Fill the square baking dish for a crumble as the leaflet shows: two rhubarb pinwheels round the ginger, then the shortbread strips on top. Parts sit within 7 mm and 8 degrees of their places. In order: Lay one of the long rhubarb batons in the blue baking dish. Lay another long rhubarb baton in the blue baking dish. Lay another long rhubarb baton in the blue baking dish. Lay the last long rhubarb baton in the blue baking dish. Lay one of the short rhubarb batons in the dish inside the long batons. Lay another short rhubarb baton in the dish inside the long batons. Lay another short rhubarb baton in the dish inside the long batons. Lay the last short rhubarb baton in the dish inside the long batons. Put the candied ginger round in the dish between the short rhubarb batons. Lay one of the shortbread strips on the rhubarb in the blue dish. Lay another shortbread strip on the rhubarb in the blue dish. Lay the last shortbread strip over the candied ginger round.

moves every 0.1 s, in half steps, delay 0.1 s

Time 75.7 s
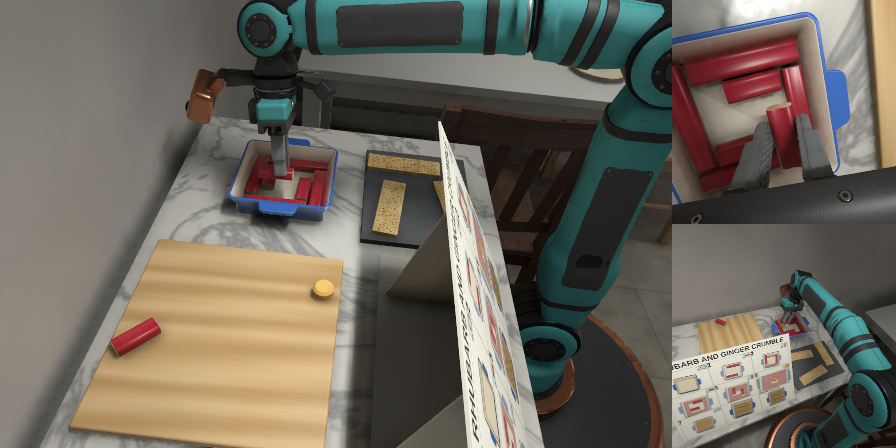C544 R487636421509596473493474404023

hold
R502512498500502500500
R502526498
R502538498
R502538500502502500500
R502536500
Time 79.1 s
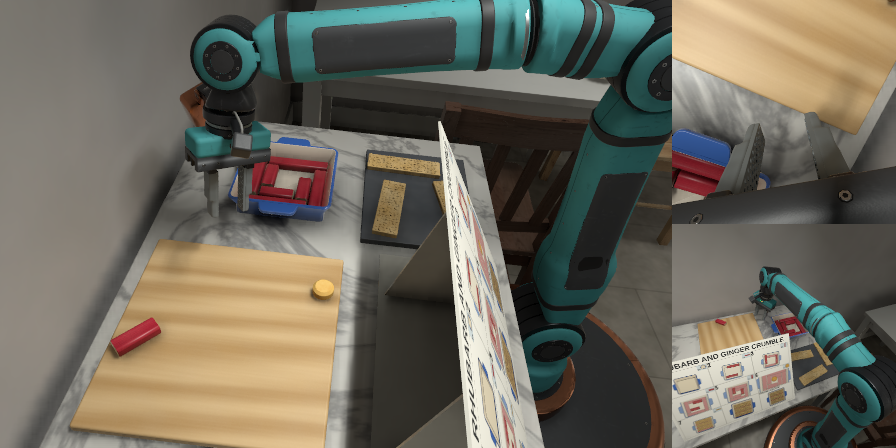C544 R468632389495597478415485450038

R474498447499548495500
R475498447498548495500
R475498446498548495500
R474496445498548495500
R475496444498548493500
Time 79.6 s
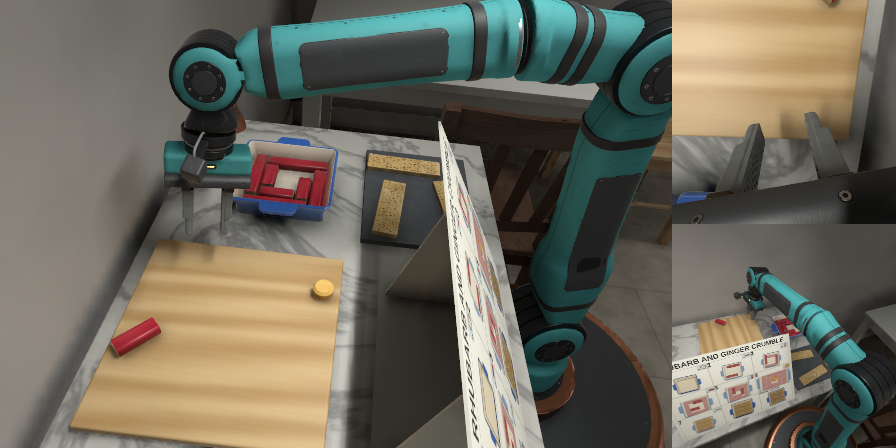C544 R462632378492598481402488483038

R474498444497548493500
R474500445497548494500
R473498443496548496500
R473496441496548496500
R470498438494548497500
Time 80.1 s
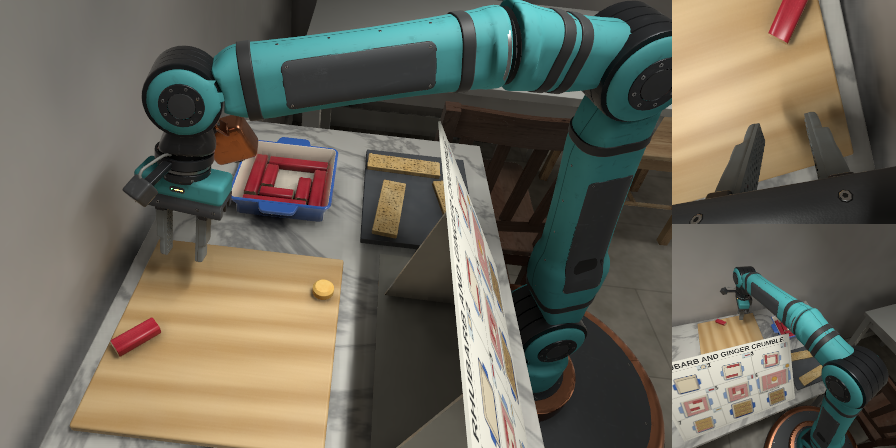C544 R456632366489598483402493518038

R469500436493548497500
R468500434493548497500
R469504432495548497500
R467514431494548496500
R470524435494546496500
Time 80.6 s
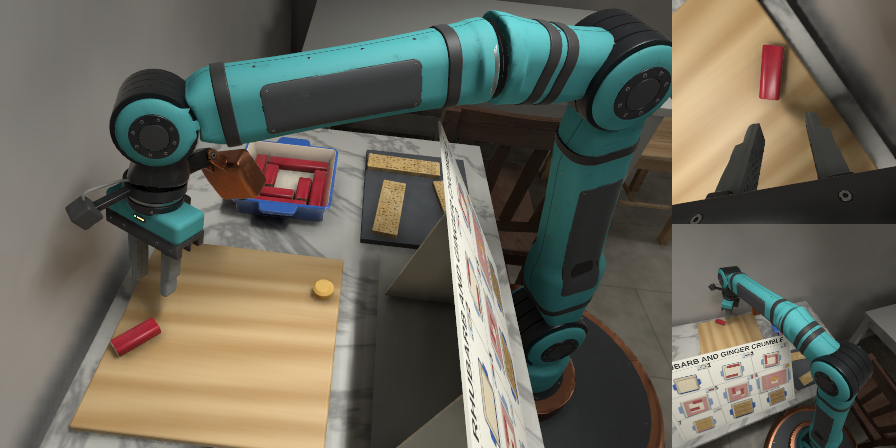C544 R450633352486598484414496552038

R479536450495540498500
R489540469496532500500
R501528487497520500500
R502514496
hold
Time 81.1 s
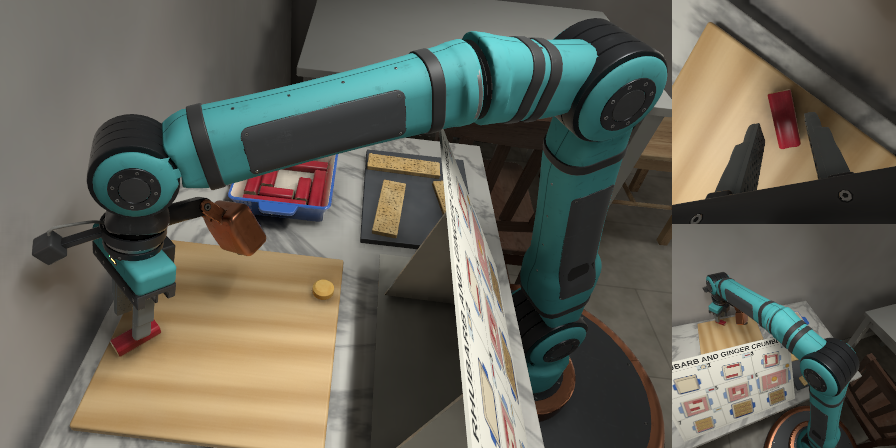C544 R445640342483597485432499573038

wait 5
R503496503
hold
hold
R505508506
R508520509
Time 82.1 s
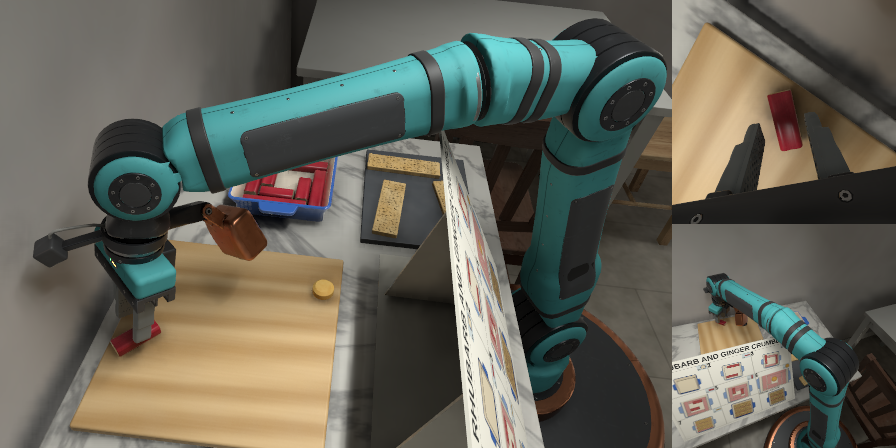C544 R445640342483597485433500574038

R509526511
R511522509
R508514506
hold
hold
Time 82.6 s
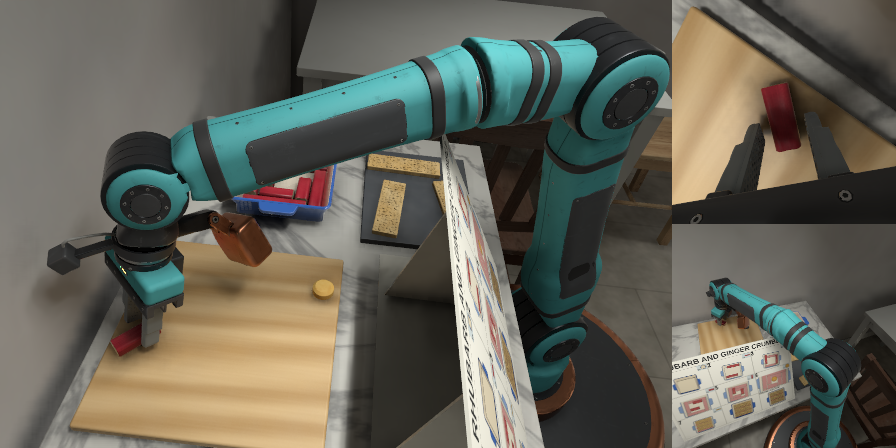C544 R447645344483597485433500574038

R501496502498500501480
hold
hold
hold
R504494502
R504480502500500500493
